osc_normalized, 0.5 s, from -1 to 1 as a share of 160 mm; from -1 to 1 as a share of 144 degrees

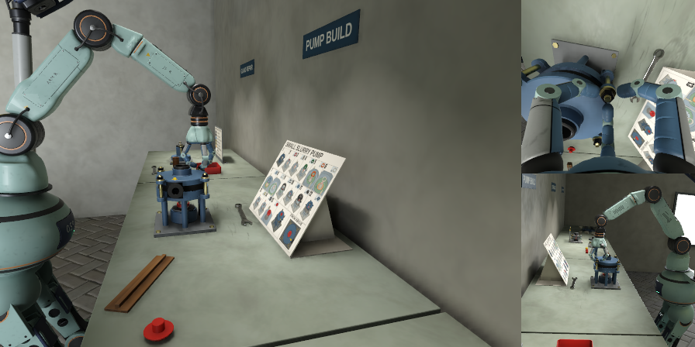R 519 39 1026, 0 0 -100, 94 -34 0, 28, tips 0 -22 132, 19 11 132, -19 11 132. Base. Camera 412 -1108 1258, 27 94 -22, 96 -27 1

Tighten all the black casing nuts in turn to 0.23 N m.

[-0.005, -0.003, -0.006, 0.000, 0.000, 0.000, 0.73, 0.000, 0.034, -0.001, -0.027, -0.014, 0.000, 0.024, -0.011, 0.001, 0.000, 0.000, 0.000]
